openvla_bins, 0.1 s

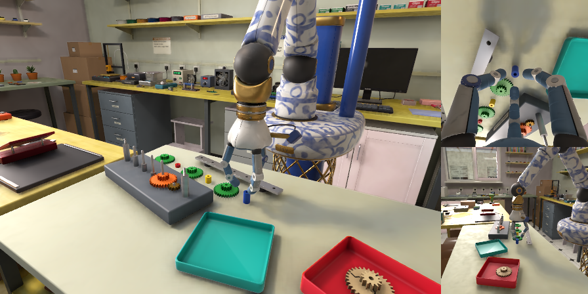R 59 78 570, -1 93 36, -69 25 -67, 34, tips 0 -25 147, 22 13 147, -21 12 147. Camera 327, 1 -93 -36

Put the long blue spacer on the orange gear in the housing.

129 133 130 128 128 128 55 128 130 127 127 126 127 130 127 127
